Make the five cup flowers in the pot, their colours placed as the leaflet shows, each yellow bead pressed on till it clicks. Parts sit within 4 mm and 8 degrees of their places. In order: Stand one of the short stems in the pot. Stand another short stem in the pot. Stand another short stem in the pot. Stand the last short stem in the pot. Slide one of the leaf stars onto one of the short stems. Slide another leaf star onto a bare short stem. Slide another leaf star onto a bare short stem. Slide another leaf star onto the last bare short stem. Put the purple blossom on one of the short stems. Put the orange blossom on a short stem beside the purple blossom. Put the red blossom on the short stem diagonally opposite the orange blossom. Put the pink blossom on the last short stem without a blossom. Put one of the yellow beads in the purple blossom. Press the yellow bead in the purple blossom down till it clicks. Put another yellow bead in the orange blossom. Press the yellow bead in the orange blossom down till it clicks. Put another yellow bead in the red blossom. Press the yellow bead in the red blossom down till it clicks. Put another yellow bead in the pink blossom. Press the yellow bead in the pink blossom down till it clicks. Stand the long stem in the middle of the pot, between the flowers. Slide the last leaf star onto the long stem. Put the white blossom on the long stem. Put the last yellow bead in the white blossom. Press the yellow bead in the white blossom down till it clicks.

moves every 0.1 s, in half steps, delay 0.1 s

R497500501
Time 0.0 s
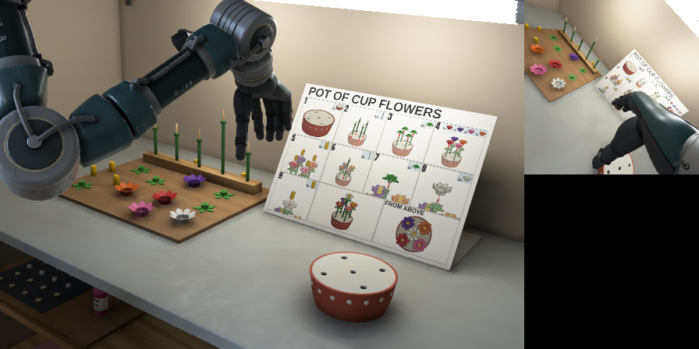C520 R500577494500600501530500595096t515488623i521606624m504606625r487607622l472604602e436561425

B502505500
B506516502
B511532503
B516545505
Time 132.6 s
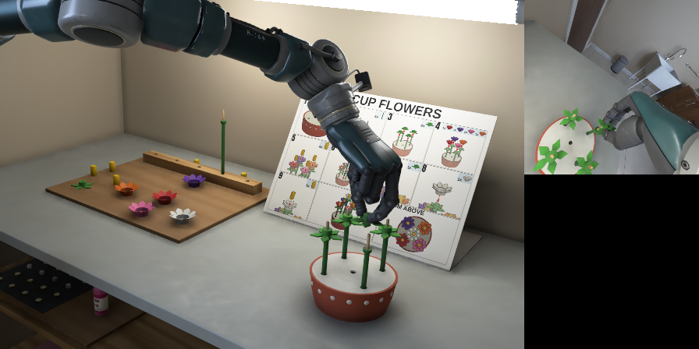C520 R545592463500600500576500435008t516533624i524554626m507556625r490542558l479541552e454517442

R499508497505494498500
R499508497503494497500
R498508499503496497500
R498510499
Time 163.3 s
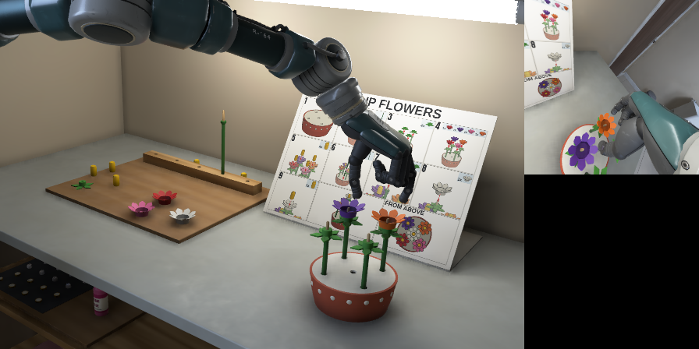C520 R550590481501600499598498481038t514511624i515583625m506544574r490540566l479539559e456517445

R415508573500494500500e493494489
R415516573500494500500
R413522572500494500500
R413524572500492500500
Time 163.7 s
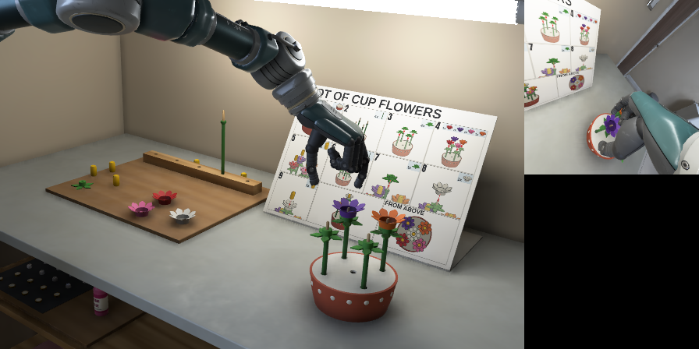C520 R533592496502600500599498485038t514511624i515583625m506544574r490540566l479539559e453513442

R415524573499492502500
R415524573501492503500
R415526573502492501500
R415524573500492500500
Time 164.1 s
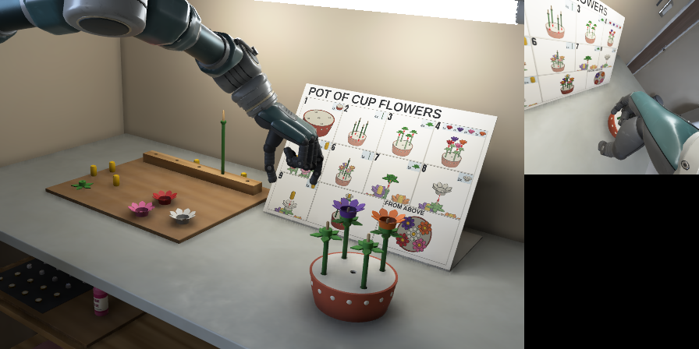C520 R516597511502600500600498491038t514511624i515583625m506544574r490540566l479539559e454514444

R413524572500492500500
R415524573500492500500
R416526571500492500500
R416526571500490500500
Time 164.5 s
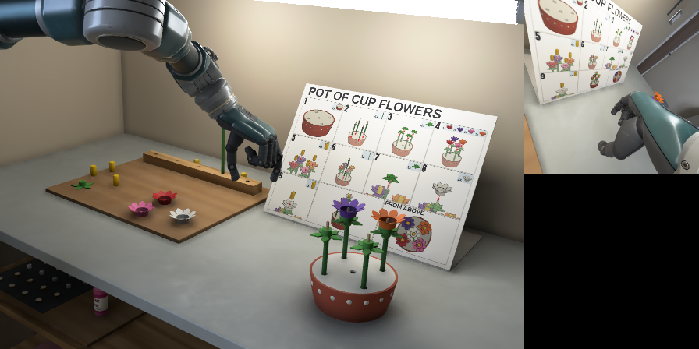C520 R496603528502600500600498497038t514511624i515583625m506544574r490540566l479539559e459522452

R413524572500490500500
R414524571500492500500
R416524571500494500500
R416524571500494500500
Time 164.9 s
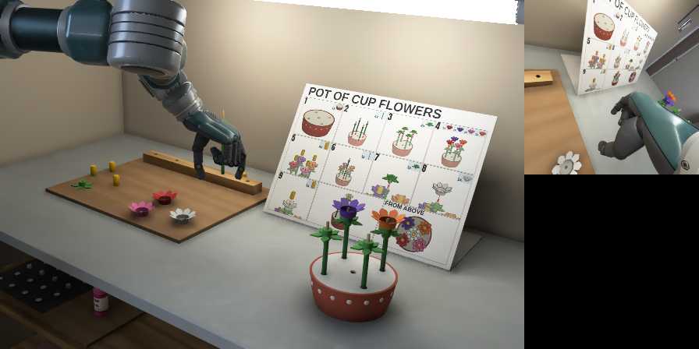C520 R481608541502600500600498502038t514511624i515583625m506544574r490540566l479539559e463530460

R415524573500492500500
R416526571500492500500
R417530569e498560580
R421532565500496500500
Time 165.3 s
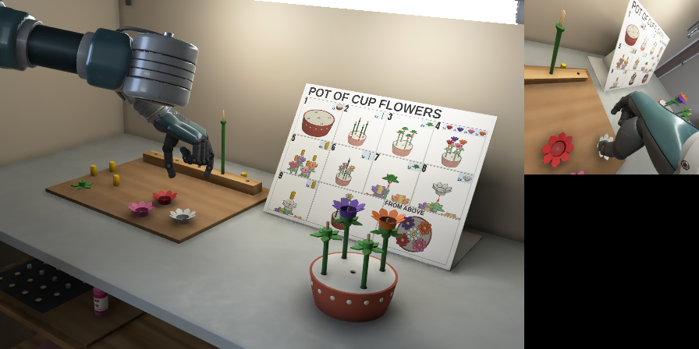C520 R462614558502600500600498507038t514511624i515583625m506544574r490540566l479539559e464548480

R435534555500496500500
R449536539
R470532523
R484524509
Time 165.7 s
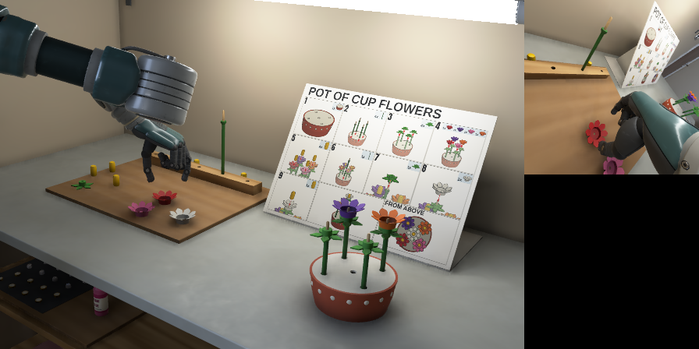C520 R451621567502600500600498509038t514511624i515583625m506544574r490540566l479539559e462557492

R493512502
R496504499
hold
hold
hold
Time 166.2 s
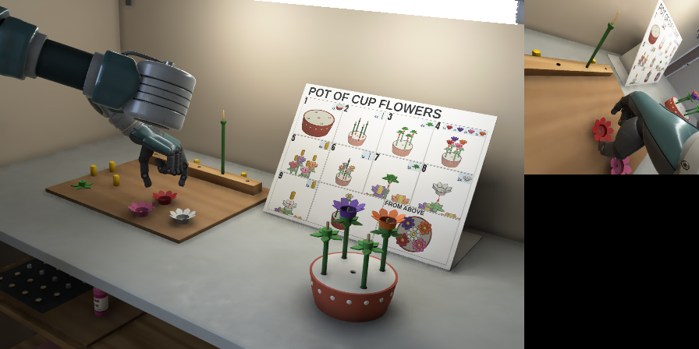C520 R451623568502600500600498509038t514511624i515583625m506544574r490540566l479539559e461558493

hold
hold
R499498497
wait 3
R497508497500498500500
R497518497
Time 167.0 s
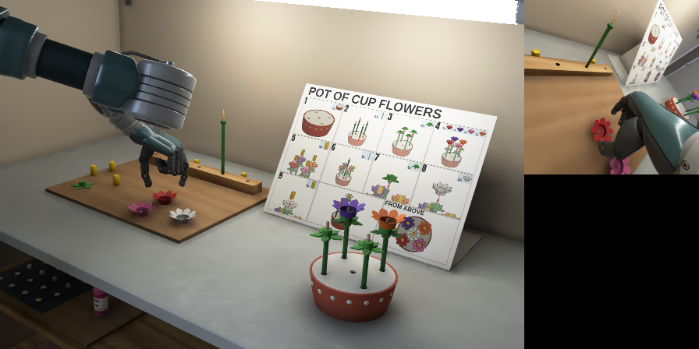C520 R451623568502600500600498509038t514511624i515583625m506544574r490540566l479539559e461558492

R498528495
R497530497
R497524497
R498514499
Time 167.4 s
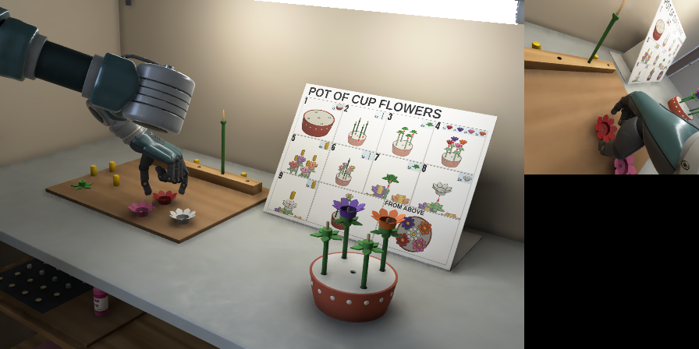C520 R451629567502600500599498510038t514511624i515583625m506544574r490540566l479539559e461560492

hold
hold
Rt500503500i500496500
Rt500505500i500494500
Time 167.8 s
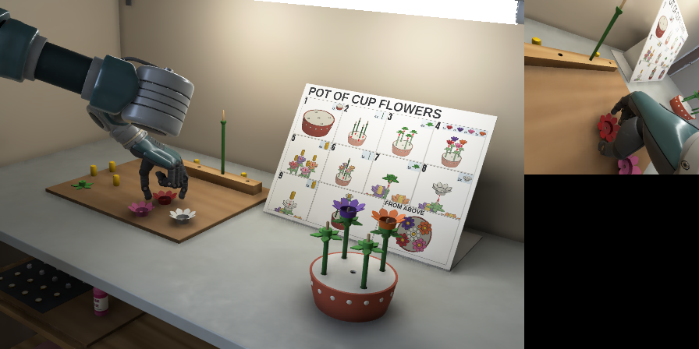C520 R451630567502600500599498510038t514511624i515583625m506544574r490540566l479539559e460560493

hold
Rt500504500i500496500
Rt501500500i501499500r500500499
Rm500500499l500500499
Rt501500500i500499500
Rt500501500m500500498r500500499
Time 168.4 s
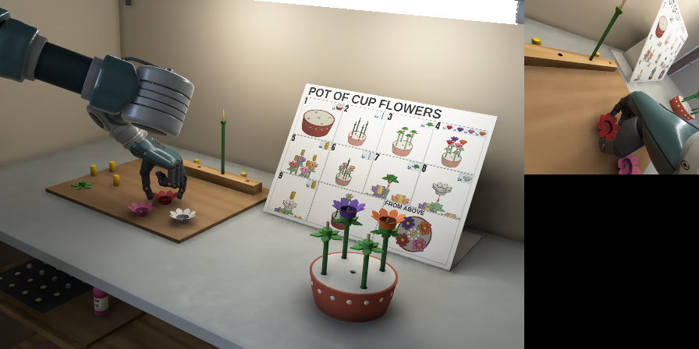C520 R451630567502600500599498510031t515514624i515577625m506544574r490540566l478539559e460560492

hold
hold
R500484496i500499500
R504468489500502500500
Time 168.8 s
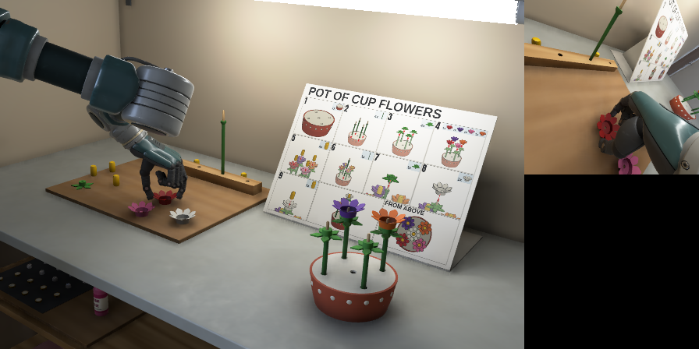C520 R451630567502600500599498510031t515515624i515577625m506544572r490540565l478539559e461560492

R523452468500506500500
R542446445500512500500
R559448426500518500500
R565456417500522500500
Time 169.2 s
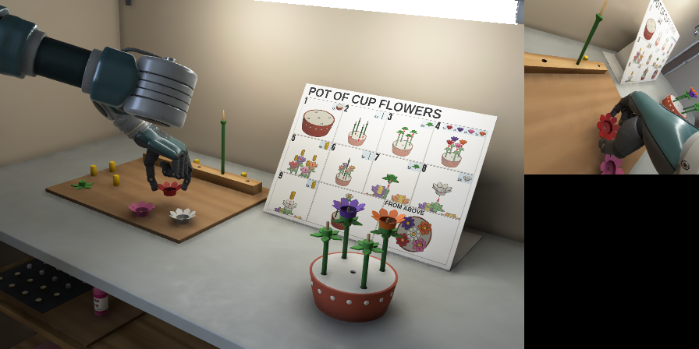C520 R457620559502600500600498504031t515515624i515577625m506544572r490540565l478539558e464551482

R568462414500524500500
R568464414500526500500
R568466414500530500500
R569466412498532499500
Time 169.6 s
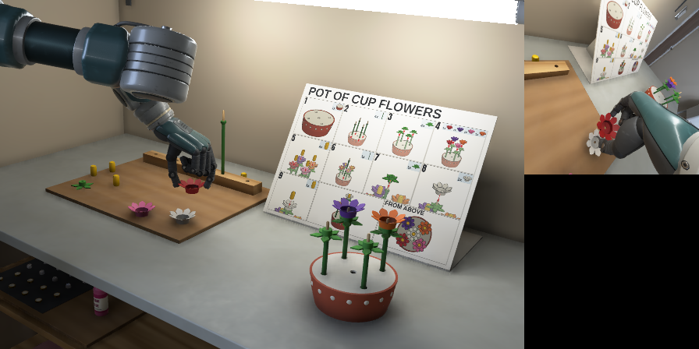C520 R472613541502600500599498486031t515515624i515577625m506544572r490540565l478539558e464536467

R571466413498532499500
R570466415500534500500
R568466414500536500500e481454448
R569466412500536500500
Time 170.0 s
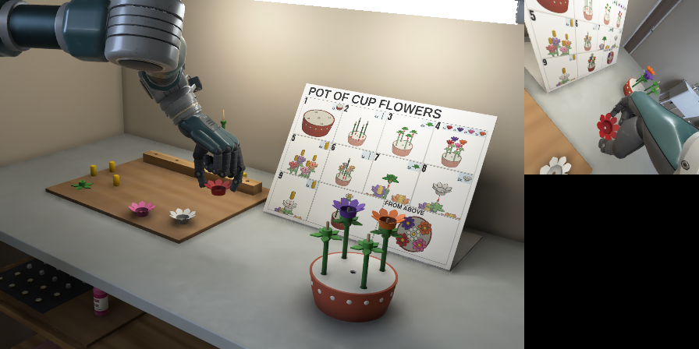C520 R487606523501600499593499463031t515515624i515577625m506544572r490540565l478539558e461524455

R569464412498534499500
R569464412498534499500
R568466414498534499500
R570466415500532500500
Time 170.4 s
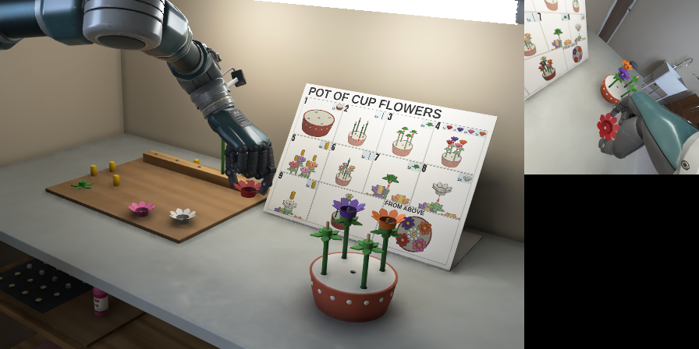C520 R500600508501600498582498443031t515515624i515577625m506544572r490540565l478539558e458518449

R570468415500530500500
R568468414501528498500
R568470414499526497500
R567474418498522499500
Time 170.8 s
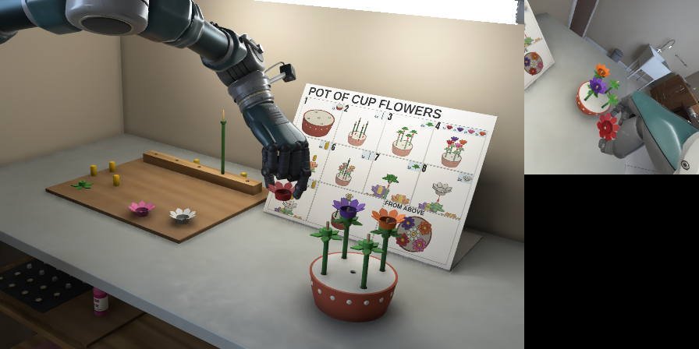C520 R517593487501600499566499425031t515515624i515577625m506544572r490540565l478539558e454513444

R559486426498518499500
R547498441500514500500
R528508464
R511514483499504497500
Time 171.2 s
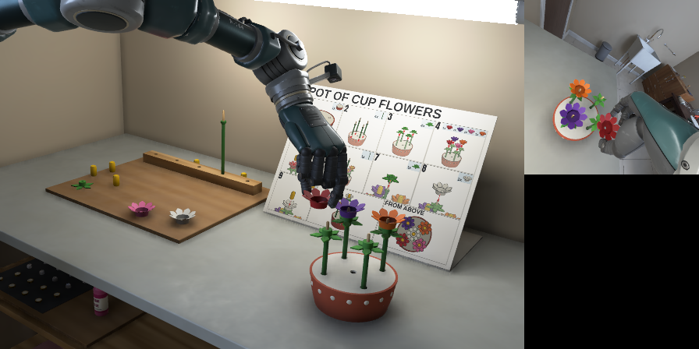C520 R529591473500600498556499417031t515515624i515577625m506544572r490540565l478539558e454513444

R502510494
hold
R498500499500500500500
hold
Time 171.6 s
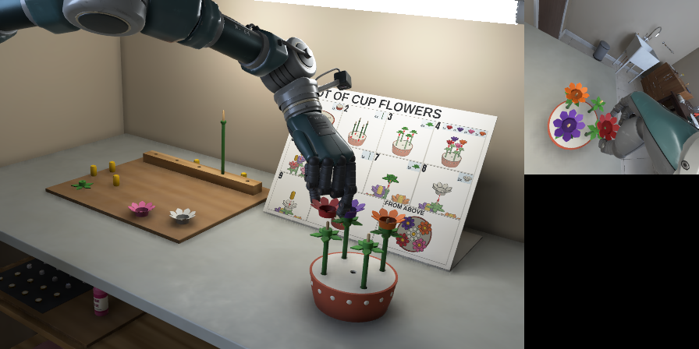C520 R530593472501600498556498417031t515515624i515577625m506544572r490540565l478539558e454514444

hold
R497504501
R499508502
R500512500
R498514499
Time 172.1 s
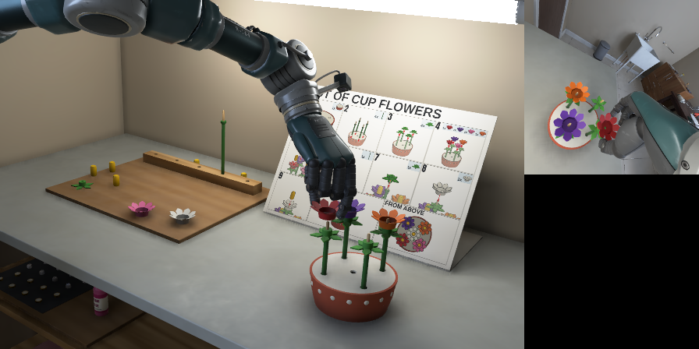C520 R531594472501600498556498417031t515515624i515577625m506544572r490540565l478539558e455514445

R496516500
R497514501
R497512501
R498508499
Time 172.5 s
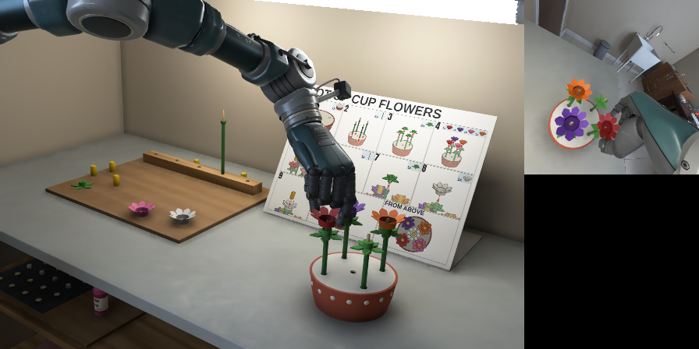C520 R531598472501600498556498417031t515515624i515577625m506544572r490540565l478539558e455515446

R496504499
Rt500499500i500501500
Rt500498500i500502500
Rt500497500i500503500
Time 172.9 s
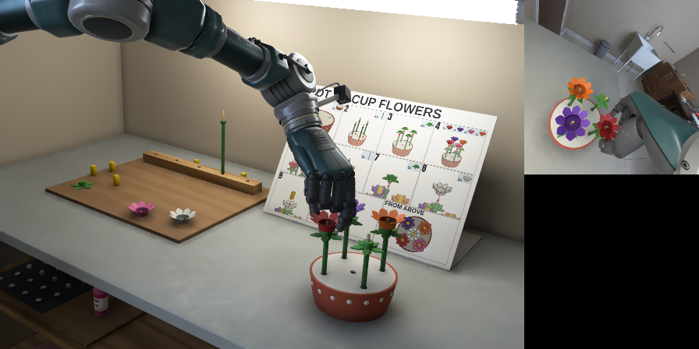C520 R530599472501600498556498417031t515514624i515577625m506544572r490540565l478539558e455515446

Rt500498500i500503500
Rm500500501r500500501l500500501
hold
Rm500500502
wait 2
R497484501l501500500
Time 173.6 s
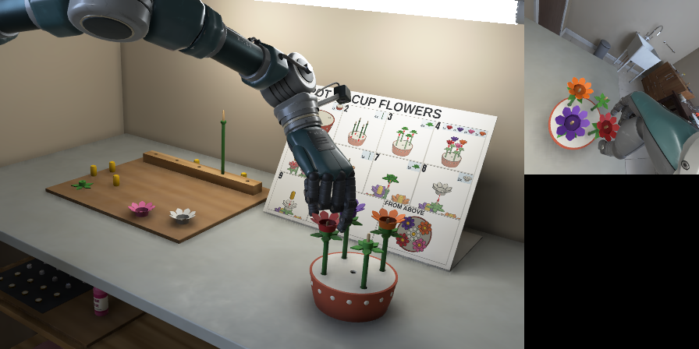C520 R531599472501600498556498417035t515512624i515581625m506544574r490540566l478539559e455515446

R497470503t500498500i500503500e496502492
R486456516500494500500
R473454533500486500500
R460468551500476500500
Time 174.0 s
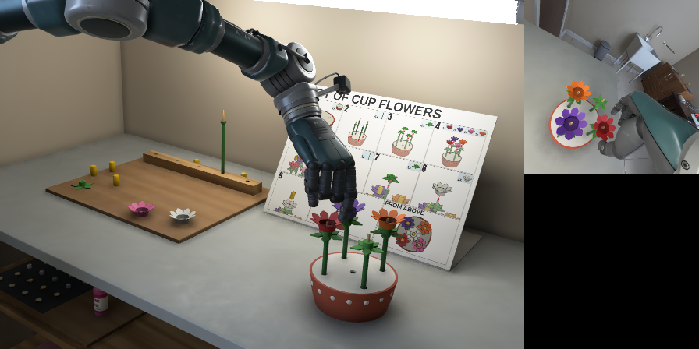C520 R529592474501600498558498419038t515511624i515583625m506544574r490540566l479539559e454513443

R450490565500468500500
R447506568500464500500
R449512564500464500500
R453514557500462500500
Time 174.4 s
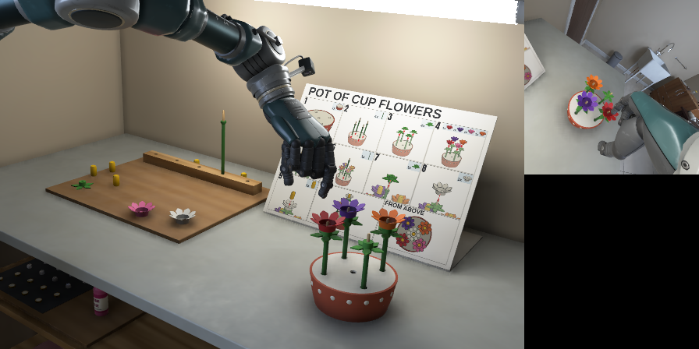C520 R521590485501600498573498431038t515511624i515583625m506544574r490540566l479539559e452512442

R455516554500462500500
R454516549502462501500
R455516547502462501500
R458514544500462500500
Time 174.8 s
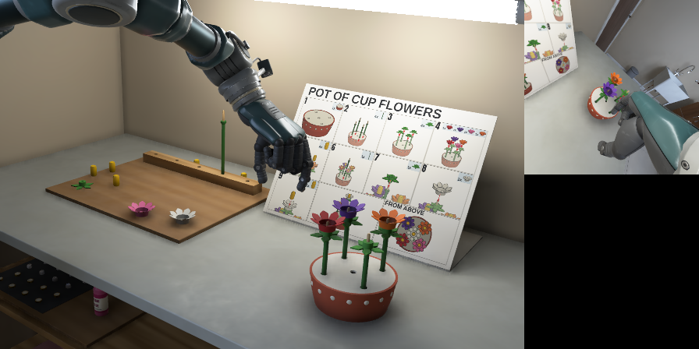C520 R511594497502600498588497453038t515511624i515583625m506544574r490540566l479539559e452511441

R458514544500462500500
R457514542501464503500
R458514540501464503500
R458514540500462500500
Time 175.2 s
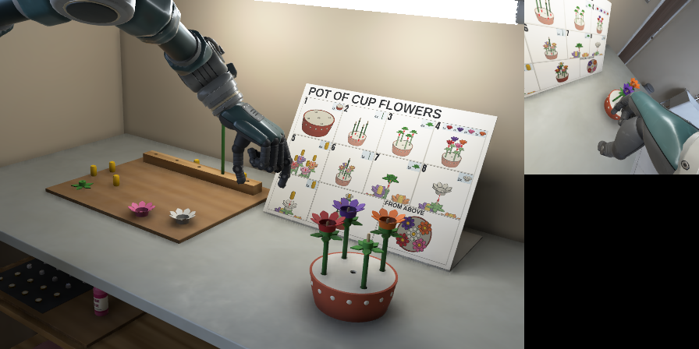C520 R502597507501600499598498482038t515511624i515583625m506544574r490540566l479539559e452510441

R458514540501462498500
R456514537500462500500
R457514535500462500500
R457514535502462501500
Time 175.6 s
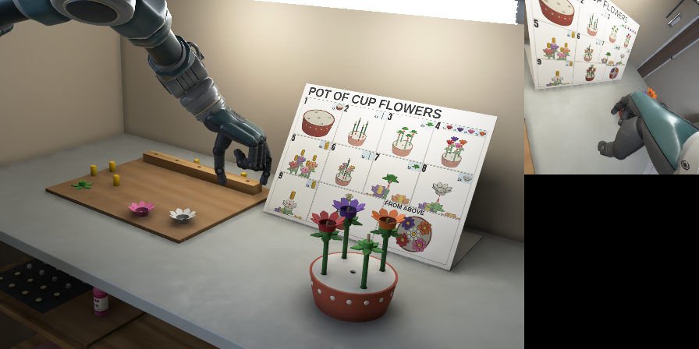C520 R493600515502600499600498510038t515511624i515583625m506544574r490540566l479539559e452510442

R456512537502464501500
R456512537500464500500
R455514536500462500500e506512502
R455514535500462500500
